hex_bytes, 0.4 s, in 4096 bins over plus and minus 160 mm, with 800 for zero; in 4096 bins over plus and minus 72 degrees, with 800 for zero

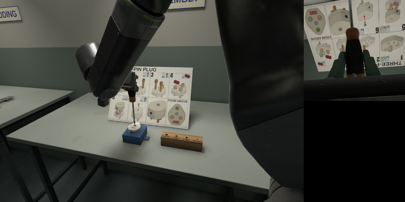R -85 186 572, 27 57 78, -95 0 33, 33. Base. Camera 417, -1 39 92, 100 3 0

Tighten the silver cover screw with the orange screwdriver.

8527FF8447FC7FF805CB7800800800
